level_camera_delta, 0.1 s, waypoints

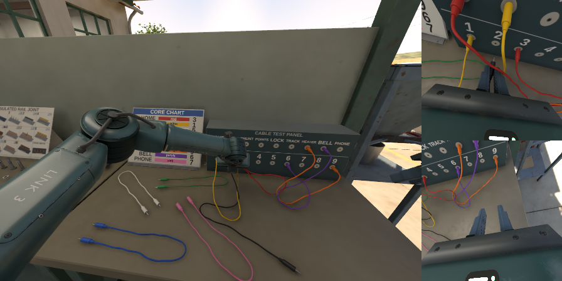R 462 231 275, 7 81 59, 99 0 -12, 26. L 87 366 513, 8 75 66, 99 0 -12, 11. Base. Camera 466, 0 43 90, 100 0 0

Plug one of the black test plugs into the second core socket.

R499500501501501500500 L503514531500500500489 B500500500
